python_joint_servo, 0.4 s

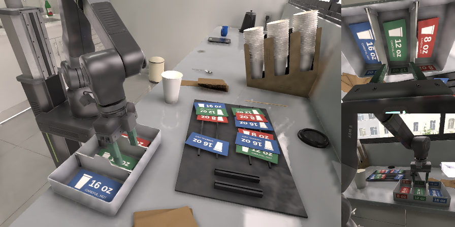R joints 33 27 96 7 48 -33, 417 -290 72, 18 -1 -98, 7 100 0, 66. Torso joints 450. Base. Camera 630 -626 448, -22 80 -55, 96 29 4
arm.servo_j([0.581, 0.471, 1.676, 0.115, 0.839, -0.579])
arm.gripper.move(0.066)
torso.move(0.450)
base.move(0.000, 0.000, 0.000)

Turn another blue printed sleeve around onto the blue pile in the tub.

arm.servo_j([0.455, 0.449, 1.561, 0.064, 0.999, -0.422])
arm.gripper.move(0.069)
